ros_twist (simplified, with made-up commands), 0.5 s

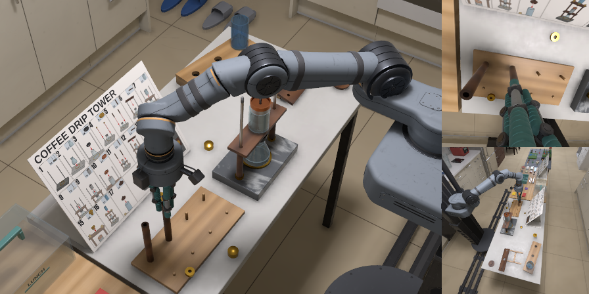R 537 387 145, 0 0 -100, 79 -62 -1, 16. Base. Camera -72 1065 1369, 37 -56 -74, -83 -55 0

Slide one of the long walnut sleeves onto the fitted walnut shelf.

twist: {linear: {x: 0.001, y: 0.000, z: 0.014}, angular: {x: 0.00, y: 0.00, z: 0.00}}
gripper: {position: 0.012}
cmd_vel: {linear: {x: 0.000, y: 0.000}, angular: {z: 0.000}}
